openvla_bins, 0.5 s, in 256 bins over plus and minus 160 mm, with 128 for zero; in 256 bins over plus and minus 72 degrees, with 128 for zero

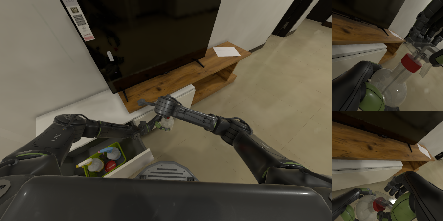R 4 11 628, 0 57 82, 24 -80 55, 44, tips 15 17 124, 21 77 126, 4 75 126, -13 75 122, -28 75 109. L 18 84 730, 94 27 23, -9 82 -57, 65, tips 13 -7 124, 21 -88 125, 4 -87 125, -12 -88 122, -27 -86 110. Base. Camera 1138, 0 -57 -82

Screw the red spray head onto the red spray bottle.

128 125 124 128 128 127 113 128 128 128 128 128 128 128 128 128 128 128 128 128 128 128 128 128 128 128 128 128 135 128 128 128 128 128 128 128 128 128 128 128 128 128 128 128 128 128 128
